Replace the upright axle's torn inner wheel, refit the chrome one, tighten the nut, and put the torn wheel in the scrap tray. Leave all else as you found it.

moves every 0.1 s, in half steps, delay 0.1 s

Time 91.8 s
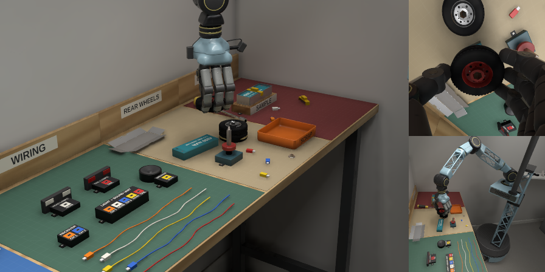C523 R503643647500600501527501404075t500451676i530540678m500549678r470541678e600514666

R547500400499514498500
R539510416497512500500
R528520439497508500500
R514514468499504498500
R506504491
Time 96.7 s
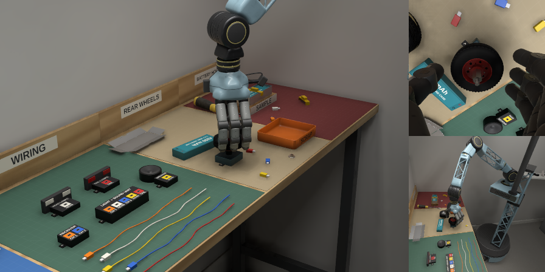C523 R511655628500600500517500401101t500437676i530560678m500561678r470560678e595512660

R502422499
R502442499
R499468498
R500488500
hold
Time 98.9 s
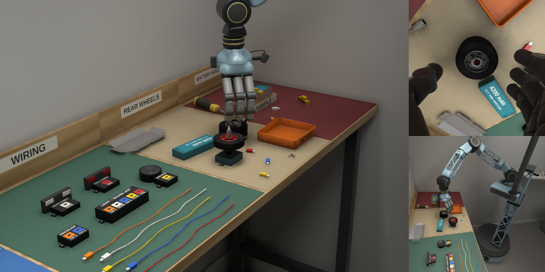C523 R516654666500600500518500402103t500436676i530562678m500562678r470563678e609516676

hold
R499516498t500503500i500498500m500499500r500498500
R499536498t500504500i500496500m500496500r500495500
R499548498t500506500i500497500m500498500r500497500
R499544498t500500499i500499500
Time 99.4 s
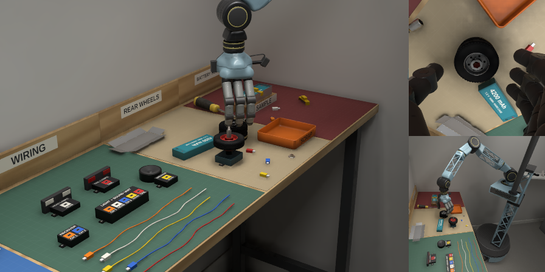C523 R516660666500600500518500402098t500438676i530560678m500560678r470560678e606520677

R502532499t500499500i500499500r500499500
R502520499t500505500i500495500m500496500r500495500
R500510500t500500501i500498500m500499500r500498500
Rt500503500i500498500m500499500r500498500
Rt500499500i500501500r500501500
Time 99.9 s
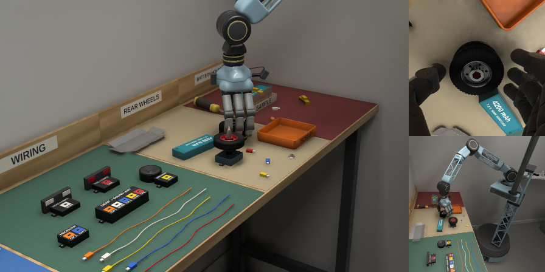C523 R516666666500600500518500402094t500441676i530556678m500558678r470557678e604523677

Ri500498500m500499500r500498500
Rt500503500i500495500m500495500r500494500
Rt500507500i500491500m500492500r500491500
Rt500510500i500489500m500490500r500489500
Rt500510500i500489500m500489500r500489500
Rt500511500i500489500m500500499r500489500
Rt500503500i500499500m500498500r500499500
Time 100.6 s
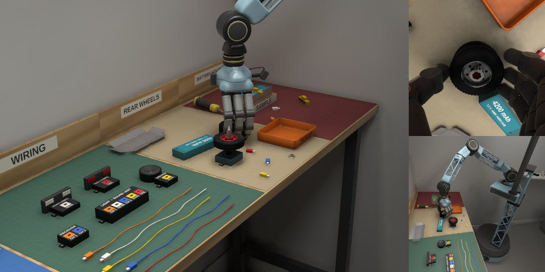C523 R516666666500600500518500402079t500448676i530543678m500550678r470543678e604523677

Rt500509499i500499500m500493500r500499500
Rt500516497i500496499m500487499r500495499
Rt500518497i500493499m500486499r500492499
Rt500520497i500490499m500482498r500489499
Rm500481498
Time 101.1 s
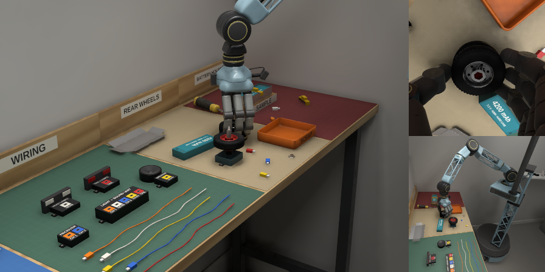C523 R516666666500600500518500402077t500451676i530540678m500551678r470541678e604523677

Rt500520497
Rm500482498
hold
R500496500
R500488500
R502474499e511488502
R502450499e520474501
R501428502
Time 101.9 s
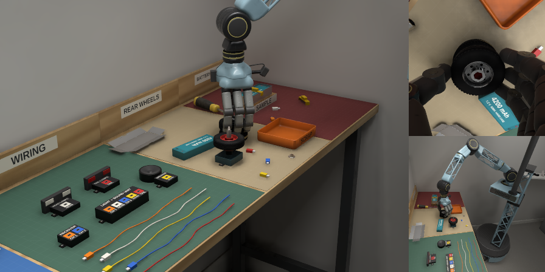C523 R516661666500600500518500402077t500451676i530540678m500551678r470541678e607520677

R500418500
R500420493
R496440466
R491462435
R490484409
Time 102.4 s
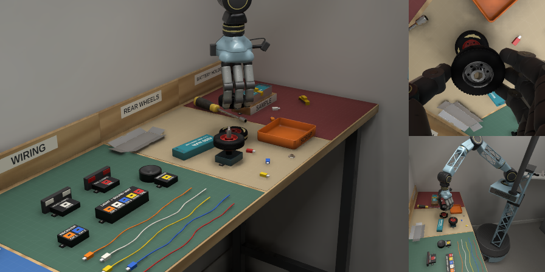C523 R515643659500600500518500402077t500451676i530540678m500551678r470541678e610509672

R489496398e468486462
R487500392e464492459
R486502394e463494458
R489510412
R492518437
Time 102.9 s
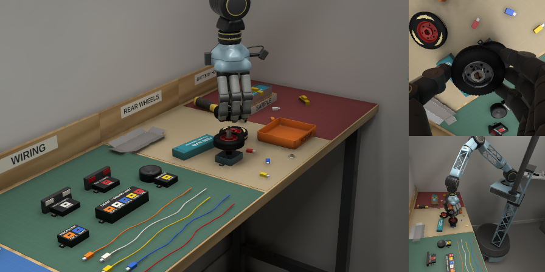C523 R512644632500600500518500402077t500451676i530540678m500551678r470541678e600506661

R498516470
R500506490
hold
hold
R502504503
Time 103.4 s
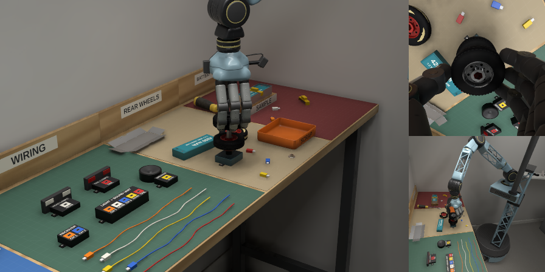C523 R511646628500600500518500402077t500451676i530540678m500551678r470541678e598507659

R503510505
R503516505
R501520502
R500522500
R500524500
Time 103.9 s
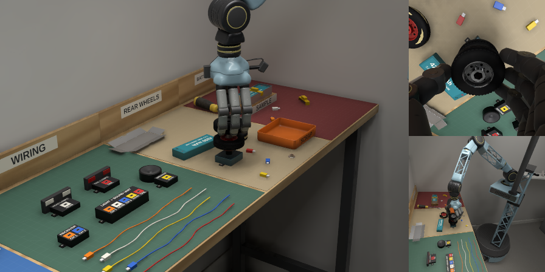C523 R512650629500600500518500402077t500451676i530540678m500551678r470541678e597510660

R500526500
R500524500
R500512500
hold
hold
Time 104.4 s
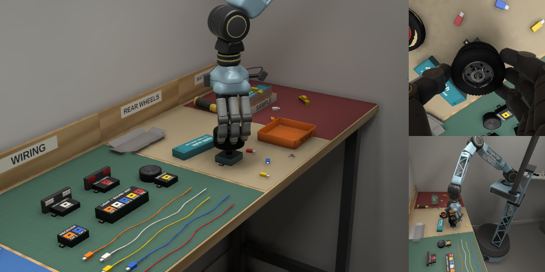C523 R512655628500600500518500402077t500451676i530540678m500551678r470541678e595512660

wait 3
Rt500513498i500495499m500488499r500493499
Rt500503500i500499500m500497500r500498500
Rt500499500i500501500m500501500r500501500
hold
Ri500501500m500501500r500501500
Rt500499500i500501500m500501500r500501500
Rt500496500i500504500m500504500r500504500
Rt500492500i500511500m500508500r500511500
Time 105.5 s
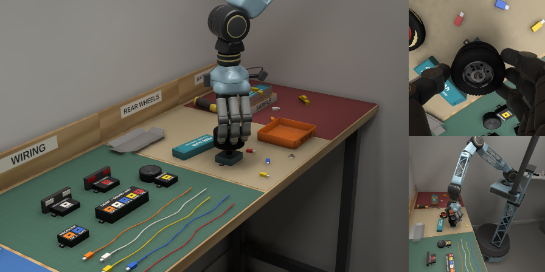C523 R512655629500600500518500402082t500448676i530542678m500554678r470543678e595512660

Rt500490500i500516500m500510500r500516500
Rt500490500i500515500m500510500r500514500
Rt500494500i500509500m500505500
Rt500498500m500501500
R501496502m500498500
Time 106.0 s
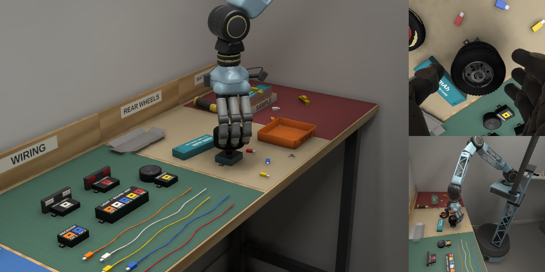C523 R511655629500600500518500402104t500437676i530560678m500565679r470560678e595512660

R501486502
R502472499m500497500
R502452499m500497500
R500444500
R502454499
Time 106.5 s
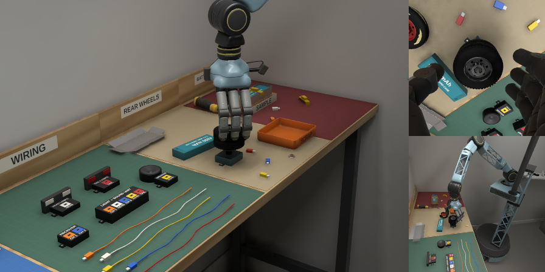C523 R512647629500600500518500402100t500438676i530560678m500562678r470560678e599507659

R500472500
R500488500
hold
hold
hold
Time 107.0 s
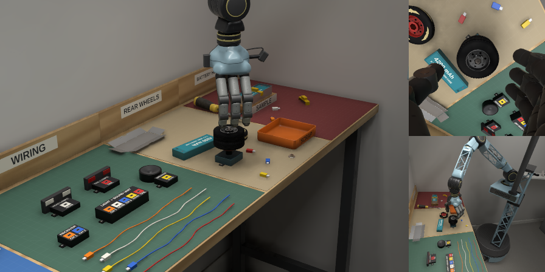C523 R511642628500600500518500402100t500438676i530561678m500561678r470561678e600505659

Rt500497501i500506500m500502500r500506500
Rt500489502i500521499m500510501r500521499
Rt500480502i500547490m500521501r500547490
Rt500477500i500549484m500525499r500549484
Rt500480498i500537482m500518498r500537482
Rt500487498i500521486r500521486
hold
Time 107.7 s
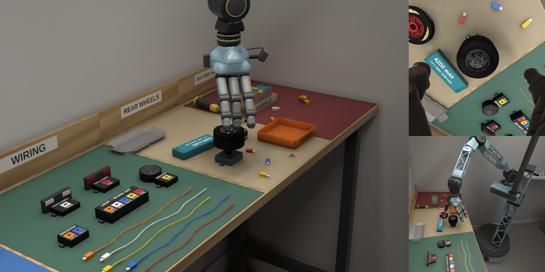C523 R511642628500600500518500402152t500411677i530617663m500588678r470617663e600505659

Rt500498499
Rm500499500
R506500501500494500500t500504500m500495500
R514500502500488500500t500507500m500492500
R527500503500478500500t500510500m500490500
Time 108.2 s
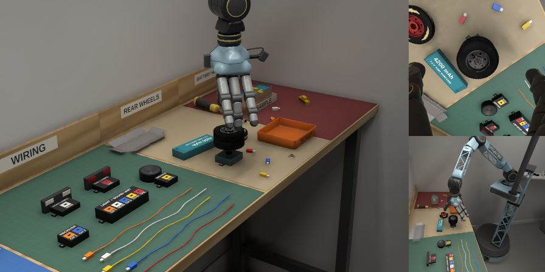C523 R513642629500600500522500403149t500412676i530625657m500584678r470625657e601505660

R538500502500468500500t500510500m500490500e526496523
R544502503500464500500t500509499m500490500
R548502505500462500500t500508500m500490500
R547502504500462500500t500507500m500490500
R547502504500462500500t500507500m500489500
